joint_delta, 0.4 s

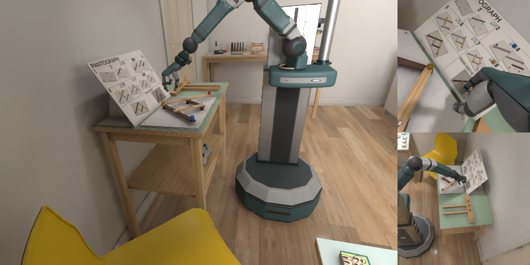R joints 73 36 97 9 0, 258 -602 876, 1 -2 -100, 29 -96 2, 15, tips 15 26 124, 15 67 126, 7 44 74. Torso joints 556. Base. Camera 1284 -164 1174, -85 -25 -46, -25 97 -7

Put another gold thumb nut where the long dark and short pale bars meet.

R595491510512497501t500500500m500500500 B500500500
